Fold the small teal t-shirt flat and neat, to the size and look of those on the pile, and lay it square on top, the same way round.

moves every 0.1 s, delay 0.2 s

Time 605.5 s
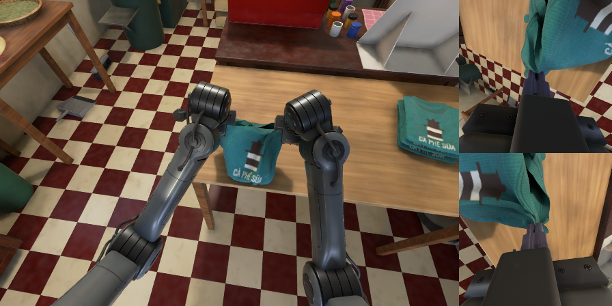C558 R542625348506588546512453588002e553629251 L495626355506588546487547412004e449628268 E508558

hold
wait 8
R500498499501500500500 L500498499501500500500
R500495499502500500500 L500495498502500500500
R499494498502500499500 L500493497502500499500
R499492497502500499500 L500492497502500499500
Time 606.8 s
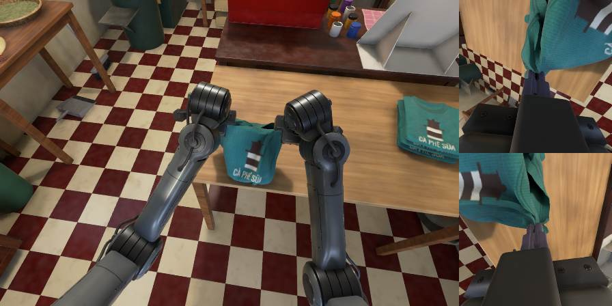C558 R542624348506588548512452587002e553629251 L495625354506588547487548413004e449628268 E508558

R499490496503500500500 L500490497503500500500
R499488496504500500500 L499488496504500500500
R499486496504500499500 L499486496504500499500
R499484495504500499500 L500484495504500499500
R500482495505500499500 L500482495505500499500
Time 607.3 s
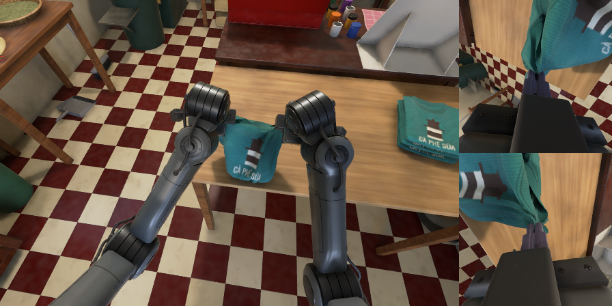C558 R542618345507585553512447584002e554630251 L495618352508585553488553416004e447628268 E508558

R499480496506500499500 L499480495506500499500
R499479496507500500500 L499478495506500500500
R499477496507500500500 L500477496506500500500
R499477496506500499500 L500477497507500499500
R500476497507500499500 L500477497507500498500
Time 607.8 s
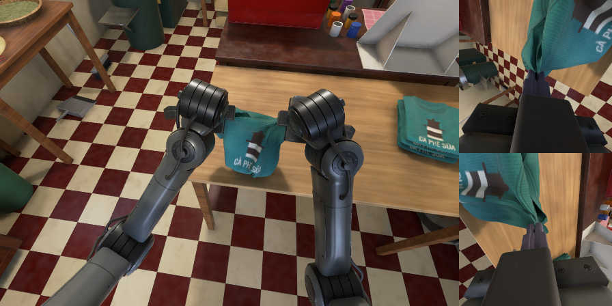C558 R541607343508578562511437577002e555630251 L495607349508578562489562423004e444627271 E508558

R500477498507500499500 L500476498506500499500
R500476499507500499500 L500476499506500499500
R500476500507500499500 L500477500507500499500
R499477500506500499500 L500477500507500499500
R499477501506500499500 L500476501506500499500
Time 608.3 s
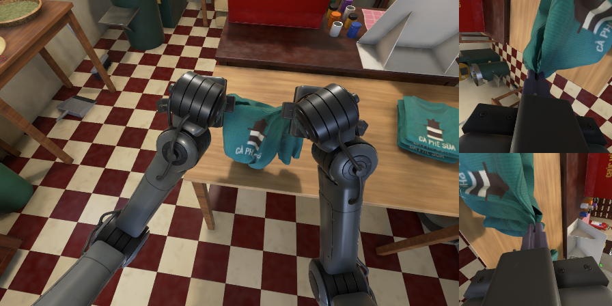C558 R541594342510569572510428569002e557627253 L495594348510569571490572431004e441623274 E508558

R501476502506500499500 L501476502505500499500
R501475503505500499500 L501475502505500499500
R501475503505500499500 L501475503505500500500
R500475504505500500500 L500475504505500500500
R501475504505500500500 L500476504504500499500
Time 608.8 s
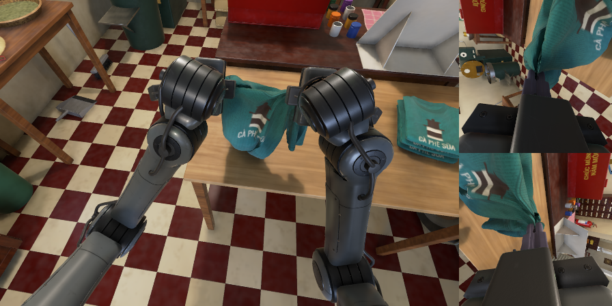C558 R541580343511561578508421561002e558622258 L495580349511561578491579439004e441618279 E508558

R501475505505500499500 L501476505504500499500
R501475506505500499500 L501475506505500499500
R501476506505500499500 L501476506505500499500
R501477506505500499500 L501477506505500499500
R501478506505500499500 L501477507505500499500
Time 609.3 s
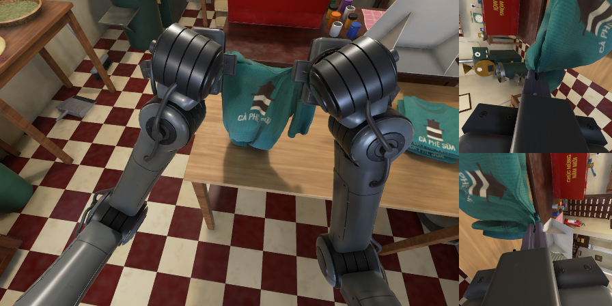C558 R542566346512554583507416553002e559615264 L496567352512554583493584446004e443611283 E508558

R501478507505500500500 L501478507505500500500
R501479508505500500500 L501479507505500500500
R501481508504500499500 L501481508504500499500
R501482509504500499500 L501482509504500499500
R502482511504500500500 L502483511504500500500
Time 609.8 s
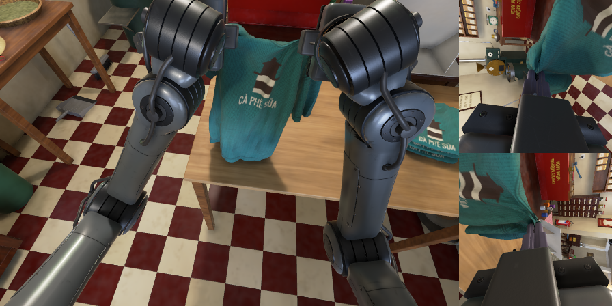C558 R542555350512547588506412546002e561608268 L496555356512547588494588454004e445605286 E508558

R502483513503500500500 L502483513503500500500
R502484515503500500500 L502483515503500499500
R503484517503500499500 L502484517503500499500
R503485518503500499500 L502485518503500500500
R502486518504500500500 L503486518503500500500
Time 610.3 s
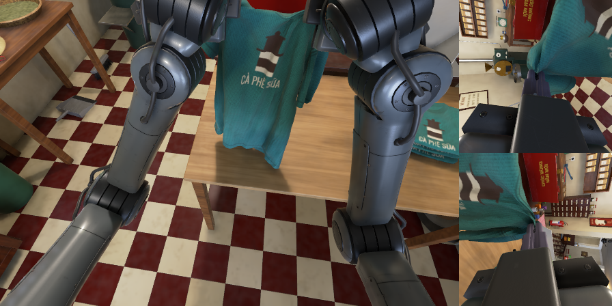C558 R543545357513542590506409541002e564600272 L497545364513541590494591459004e447598289 E508558

R502487518 L503487518503500499500
R503489517503500500500 L502489518503500499500
R503490516 L502490517
R502492515502500499500 L502492514502500500500
R501493513502500499500 L502493512503500500500
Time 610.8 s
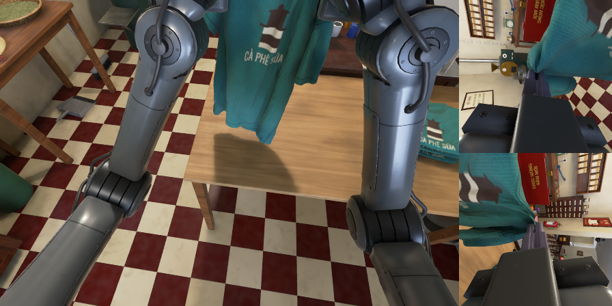C558 R545539367513537592506407537002e567591275 L499539374513537592495593463004e450592291 E508558

R502495511502500500500 L501495511
R502495509 L501496509
R501496507501500500500 L502496507501501499500
R500498505 L501497505
R500499503501500500500 L500499503501500500500
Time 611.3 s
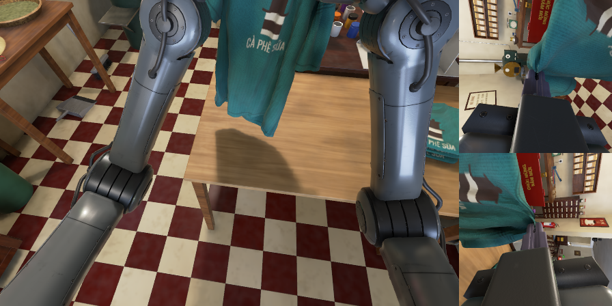C558 R546536373513535593505406534002e569587276 L500536380513534593495594466004e452589291 E508558

hold
hold
hold
hold
hold
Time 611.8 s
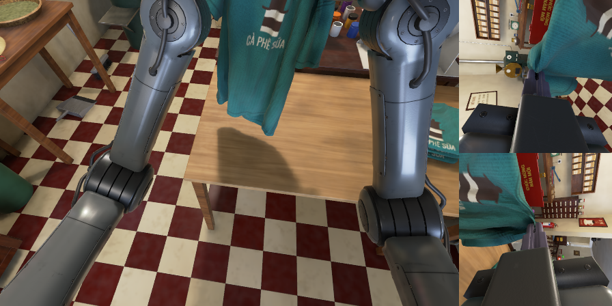C558 R546535374513534593505406534002e569586276 L500535381513534593495594467004e452589292 E508558

hold
hold
hold
hold
hold
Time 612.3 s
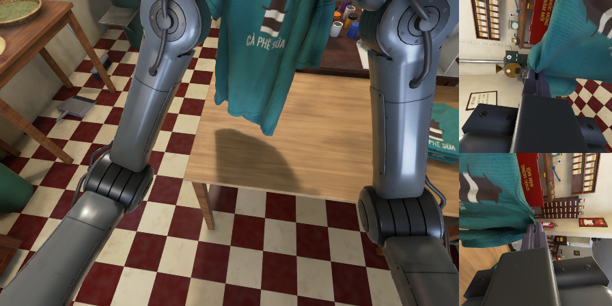C558 R546535374513534593505406534002e569586276 L500535381513534593495594467004e452589292 E508558

hold
hold
hold
hold
hold
hold
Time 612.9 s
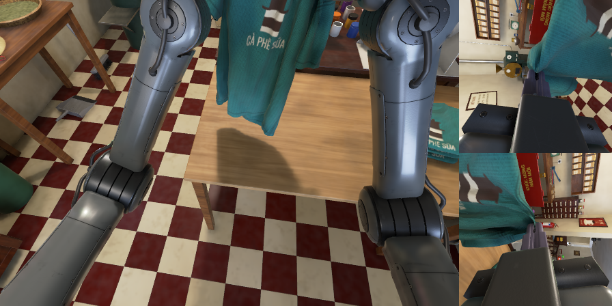C558 R546535374513534593505406534002e569586276 L500535381513534593495594467004e452589292 E508558

hold
hold
R501500503 L501500503
R502499508501500500500 L502500508501500500500
R504499513502500499500 L503499513502500500500
R505499516503500499500 L504499516503500500500e506496500
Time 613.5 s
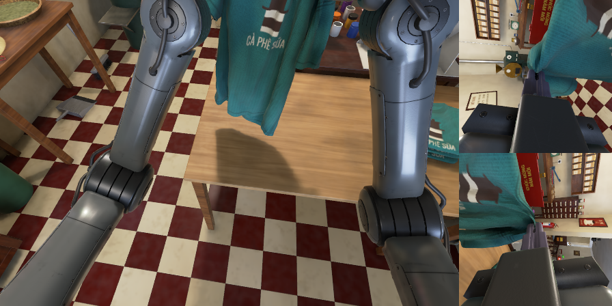C558 R546535375513534593505406534002e570585276 L500535382513534593495594467004e452588292 E508558

R506500520504500500500 L506500520503500499500e507493501
R507500523504500500500 L508500523504500499500e505492501
R508500526505500499500 L507499526505500499500
R509499528505500499500 L508500528505500499500
R509500528505499499500 L509500528505500499500
